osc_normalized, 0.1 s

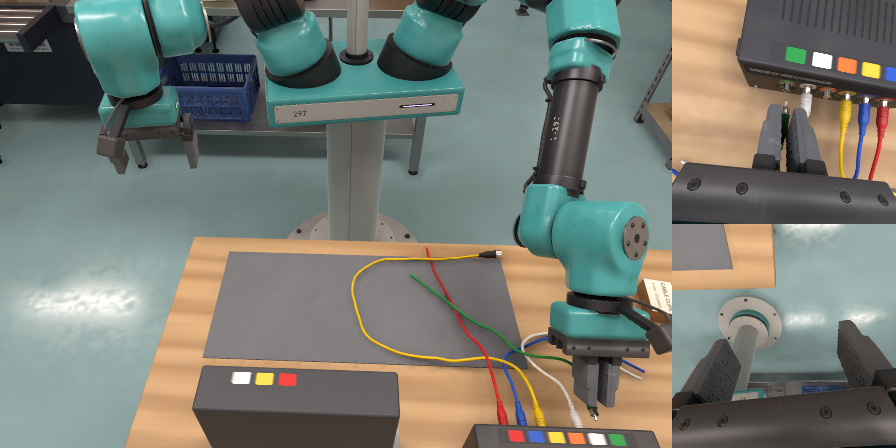R 544 -394 978, 0 0 -100, 0 -100 0, 94. L 926 141 868, 67 -11 -73, -16 -99 1, 9. Camera 1145 -199 1425, -69 8 -72, 12 99 0

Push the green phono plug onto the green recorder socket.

[0.000, -0.001, 0.000, 0.000, 0.000, 0.000, -1.00, 0.002, 0.002, -0.004, 0.000, 0.000, 0.000, 1.00]
